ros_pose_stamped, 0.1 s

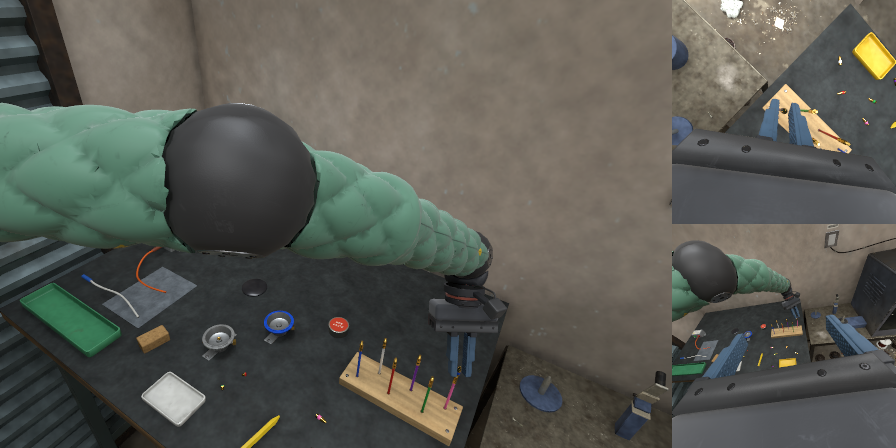R 636 -121 560, 53 78 -34, 84 -55 5, 110. L 951 257 144, -4 -50 -87, -100 9 0, 15. Camera 648 -154 727, 12 83 -54, 99 -11 6
right_pose: {position: {x: 0.6357, y: -0.1208, z: 0.5601}, orientation: {x: -0.714, y: -0.401, z: -0.514, w: 0.256}}
right_gripper: {position: 0.1100}
left_pose: {position: {x: 0.9510, y: 0.2573, z: 0.1442}, orientation: {x: 0.652, y: -0.712, z: 0.175, w: 0.190}}
left_gripper: {position: 0.0149}

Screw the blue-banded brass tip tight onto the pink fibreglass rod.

right_pose: {position: {x: 0.6356, y: -0.1209, z: 0.5602}, orientation: {x: -0.714, y: -0.401, z: -0.514, w: 0.256}}
left_pose: {position: {x: 0.9495, y: 0.2577, z: 0.1444}, orientation: {x: 0.813, y: -0.522, z: 0.217, w: 0.139}}
